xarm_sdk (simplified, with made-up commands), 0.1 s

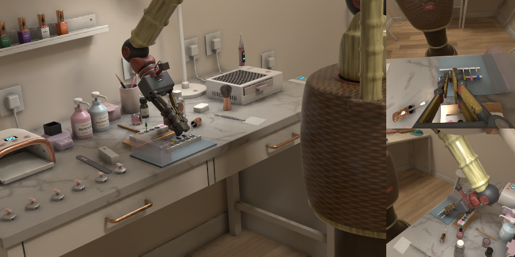R 600 7 49, -65 16 -74, 24 97 0, 10. Camera -447 1439 676, 54 -77 -34, -83 -55 -7
arm.set_servo_cartesian([600.4, 6.8, 48.7, -180.0, -42.3, 166.1])
arm.set_gripper_position(64)

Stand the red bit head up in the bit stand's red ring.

arm.set_servo_cartesian([600.4, 6.4, 43.1, -180.0, -42.4, 166.1])
